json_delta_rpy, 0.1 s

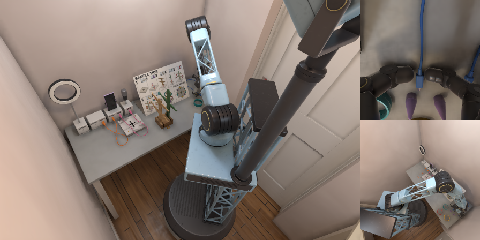R 155 -688 804, -4 0 -100, -64 -77 2, 15, tips 0 -22 158, 30 124 157, 0 17 160, -30 119 162. Camera 182 620 1902, 6 -66 -74, -98 -16 7

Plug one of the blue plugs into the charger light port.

{"arm": {"grip": 0.05, "thumb": {"thumb_x": 0.0, "thumb_y": 2.4, "thumb_z": 0.1}, "middle": {"middle_x": 0.0, "middle_y": -1.6, "middle_z": 0.1}}}
